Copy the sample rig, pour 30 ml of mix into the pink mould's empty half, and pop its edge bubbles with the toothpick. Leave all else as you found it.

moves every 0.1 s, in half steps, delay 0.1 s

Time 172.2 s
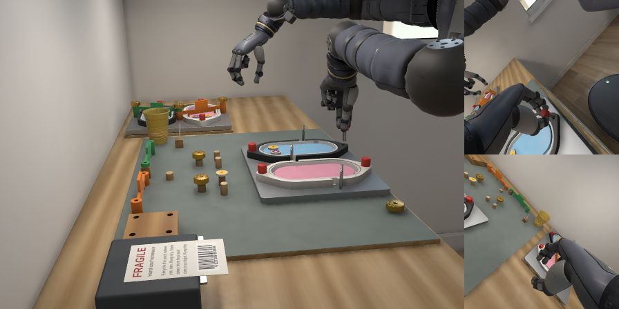C519 R508555566500600500407500464034t515522624i524571626m506571625r490540566l478539560e597507620 L560569493499600502485502401008t514465624i525441626m506444625r490457556l478458551e566526390

L500504500
hold
hold
hold
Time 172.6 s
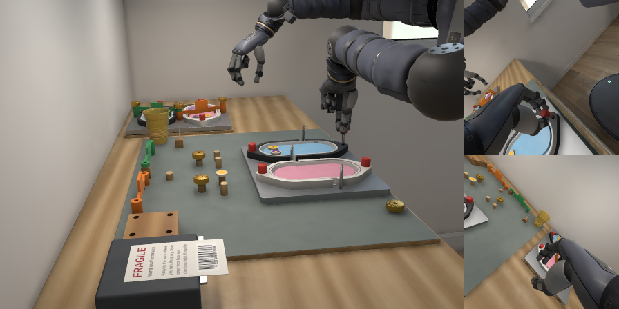C519 R508555566500600500407500464034t515522624i524571626m506571625r490540566l478539560e597507620 L559570493499600503485503401008t514465624i525441626m506444625r490457556l478458551e566527390

L500504500t503485495i497511496m500504498
L500508500
L500512500
L500512500
L499510498
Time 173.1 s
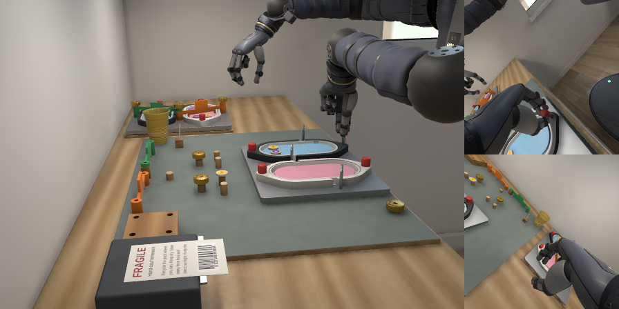C519 R508555566500600500407500464034t515522624i524571626m506571625r490540566l478539560e597507620 L559572493499600503485503401008t515465624i524441626m506444625r490457556l478458551e566528390

L499510498
L499510498
L500512500
L500512500
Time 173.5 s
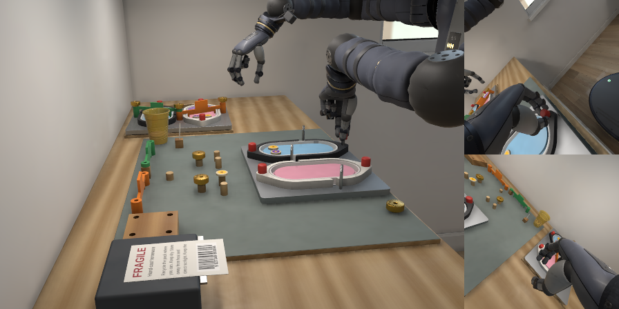C519 R508555566500600500407500464034t515522624i524571626m506571625r490540566l478539560e597507620 L559574493499600503485503401008t515465624i524441626m506444625r490457556l478458551e567529390

L500510500e498498501
L502510499i498512496
L500510500
hold
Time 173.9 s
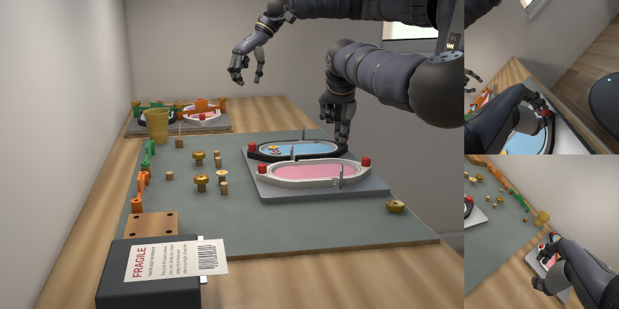C519 R508555566500600500407500464034t515522624i524571626m506571625r490540566l478539560e597507620 L559577493499600503485503401008t515465624i524441626m506444625r490457555l478458551e567530390

L500502500
L500500500
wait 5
Lt502490497i498508497m500503499
Lt500498500i499502500m500501500
Lt500501500i500499500m500499500
Lt500502500i500498500m500497500
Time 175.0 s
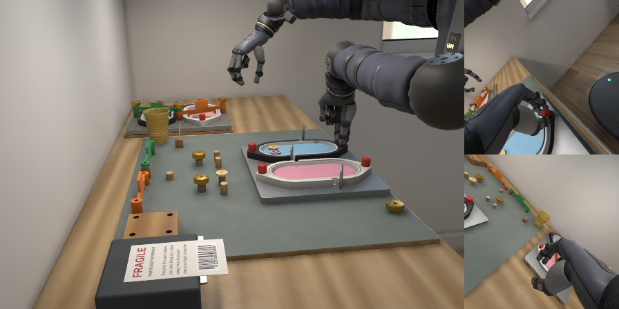C519 R508555566500600500407500464034t515522624i524571626m506571625r490540566l478539560e597507620 L559577493499600503485503401009t515466624i525441626m506444625r490457556l478458551e567530390

Lt500503500i500497500m500496500
Lt500505500i500495500m500493500r500500501l500500501
L502500499t500506500i499495499m500494500r500501503l500502504
Lt501506500i499497499r500503505l500501503
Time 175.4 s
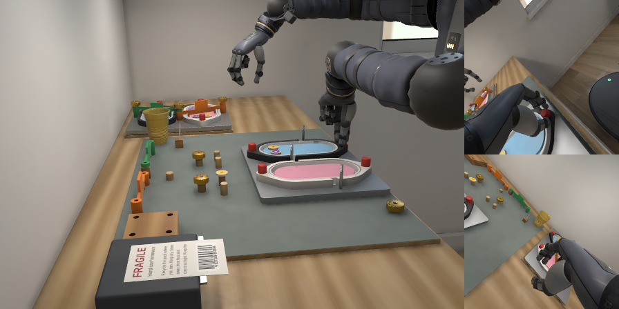C519 R508555566500600500407500464034t515522624i524571626m506571625r490540566l478539560e597507620 L559577493499600503485503401016t515469624i525437626m506439625r490457556l478458551e567530390

Li499500500r500502506l500501504
hold
Lt500499500l501502504
Lr500500502
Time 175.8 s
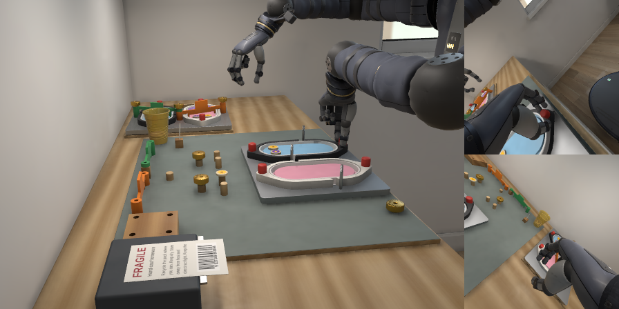C519 R508555566500600500407500464034t515522624i524571626m506571625r490540566l478539560e597507620 L559577493499600503485503401024t515474624i524434626m506435625r490460562l478459555e567530390

Lr500500502l501501503
Lt500498500r500500502
Lr500500502
Lt499499500
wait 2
L500472500
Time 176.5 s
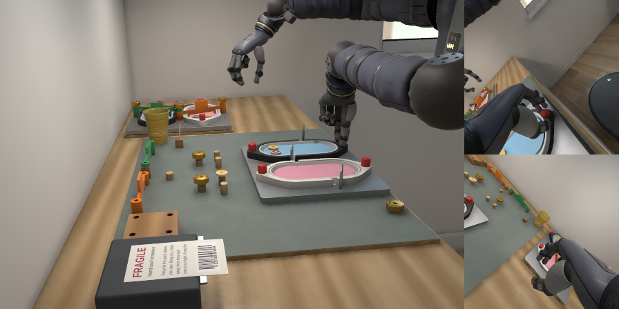C519 R508555566500600500407500464034t515522624i524571626m506571625r490540566l478539560e597507620 L559577493499600503485503401022t515472624i524435626m506435625r490460566l479461559e567530390

L500446500
L502442499
L502454499
L500474500
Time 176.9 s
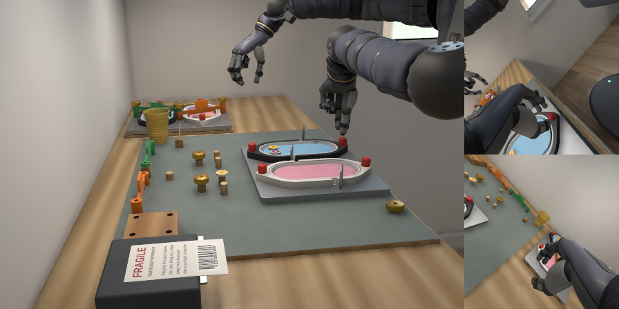C519 R508555566500600500407500464034t515522624i524571626m506571625r490540566l478539560e597507620 L559569493499600503485503401022t515472624i524435626m506435625r490460566l479461559e566526390

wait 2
L500500500
hold
Lt500504501i499494501m500503498
Lt500516502i497481502m499515486
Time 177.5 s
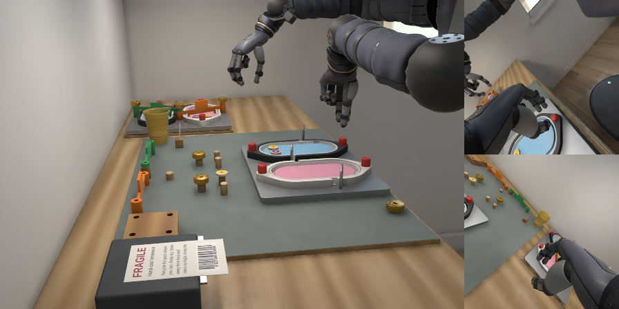C519 R508555566500600500407500464034t515522624i524571626m506571625r490540566l478539560e597507620 L559565493499600503485503401022t515472624i524435626m506435625r490460566l479461559e565524390

Lt500530501i495469501m499522467
Lt501534498i493468497m500517460
Lt501524496i494479495m501506469
Lm501501485
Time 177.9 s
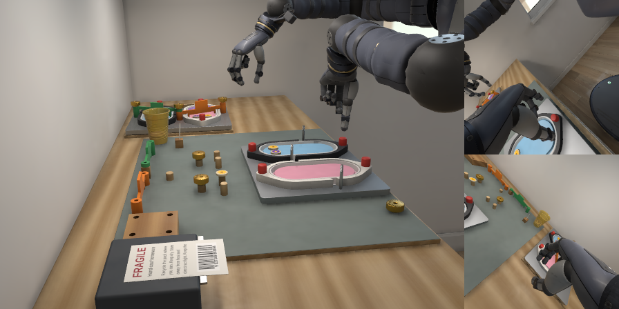C519 R508555566500600500407500464034t515522624i524571626m506571625r490540566l478539560e597507620 L559565493499600503485503401055t515500626i519404627m505457592r490460566l479461559e565524390

Lm500500495
Lm500499496
Lt500495501i500502500
L487500482500486500500t500485501i500511500
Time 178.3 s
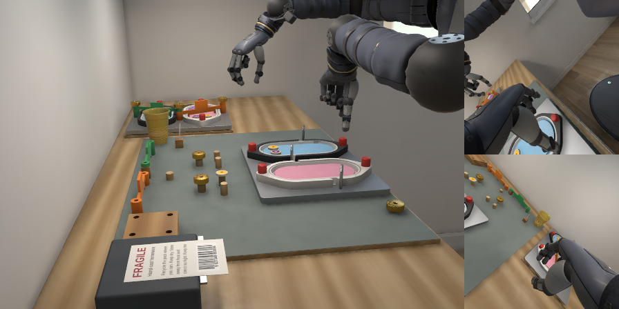C519 R508555566500600500407500464034t515522624i524571626m506571625r490540566l478539560e597507620 L559565493499600503485503401069t515512623i515398625m506457577r490460566l479461559e565524390

L470500462500468500500t500484498i500510500
L452500438500448500500t500486493i500508498
L439500423500434500500t500487485i500509487
L434500417500428500500t500490485i500512482
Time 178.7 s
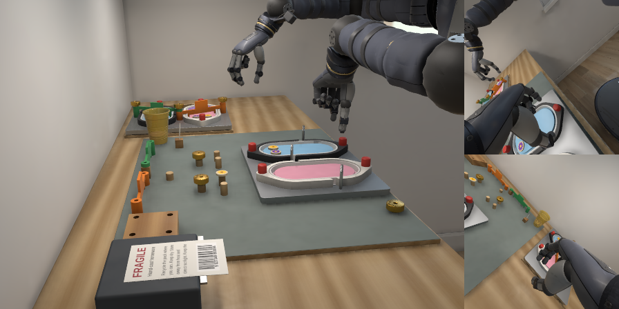C519 R508555566500600500407500464034t515522624i524571626m506571625r490540566l478539560e597507620 L553565486498600503507503400046t516494621i515410625m506456575r490460566l479461559e570524382

L434500417500428500500t501489490i501510485
L432500416498428501500t500496496i501510494e538490459
L432500416498428501500t500496499i500503499
L431500417500426500500t501496500i501505500
